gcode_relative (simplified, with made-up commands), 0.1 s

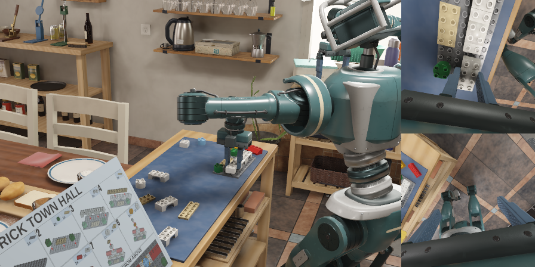R 323 -141 317, 0 0 -100, 0 -100 0, 110. L 288 288 48, -1 -1 -100, -79 -62 1, 31. Base. Camera -1013 1104 722, 83 -44 -35, -46 -89 2

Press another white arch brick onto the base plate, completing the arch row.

T2 G91 G1 X3.5 Y-1.2 Z-2.4 A0.0 B0.0 C0.0 S0.0
